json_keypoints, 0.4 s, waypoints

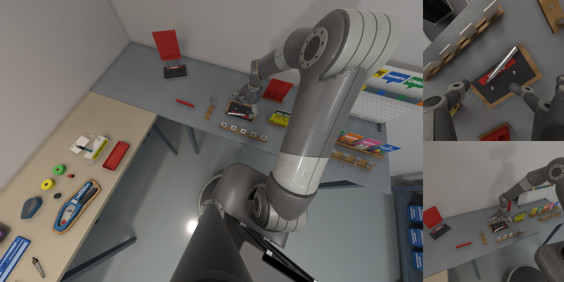R 522 255 85, -4 0 -100, 52 85 -2, 83, tips 0 -62 176, 30 124 157, 0 44 174, -30 124 157. Base. Camera -12 185 816, 31 18 -93, 50 -87 0
{"arm": {"points": [526.2, 254.8, 205.1, 495.0, 211.6, 86.0, 548.4, 299.2, 84.4], "thumb": [0.0, -61.7, 175.6], "index": [30.3, 124.4, 157.0], "middle": [0.0, 44.2, 174.1], "ring": [-30.3, 124.4, 157.0]}, "base": [0.0, 0.0, 0.000]}

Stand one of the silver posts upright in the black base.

{"arm": {"points": [511.9, 261.7, 172.3, 480.1, 247.3, 52.3, 543.6, 275.3, 52.2], "thumb": [0.0, -45.0, 170.7], "index": [30.3, 123.6, 157.8], "middle": [0.0, 25.5, 160.2], "ring": [-30.3, 123.6, 157.8]}}
